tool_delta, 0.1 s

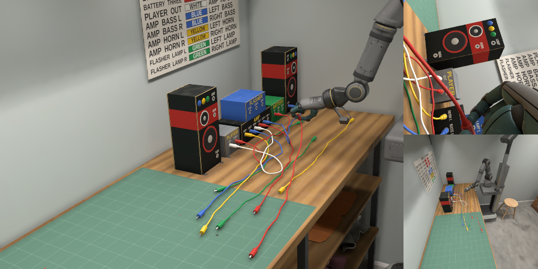R 278 546 1525, -37 76 53, -91 -41 -5, 3, tips 14 26 90, 16 46 91, 6 38 53. Base. Camera 664, -3 35 93, 100 7 0

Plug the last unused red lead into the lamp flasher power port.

R475514518485500480497t501507497i501493496m500500501 B500500500
